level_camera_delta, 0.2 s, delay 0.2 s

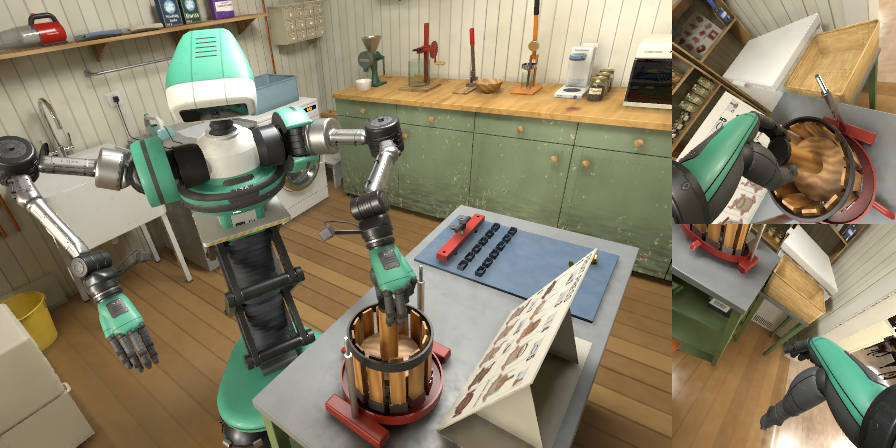R -517 672 667, 0 100 0, 66 0 -75, 96, tips 15 -12 123, 21 105 125, 4 106 125, -12 107 122, -28 104 102. L 48 585 627, 0 100 1, -32 -1 95, 33, tips 15 -23 124, 24 -70 125, 6 -71 125, -10 -42 56, -22 -41 51. Base. Camera 808, -5 50 86, 99 10 0

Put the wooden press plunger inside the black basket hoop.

R500499500500500500500t500500500i500501500m500500500r500500500l500500500 L500520500500500500485t501482495i499509498m499510497r500500500l501501500 B500500500
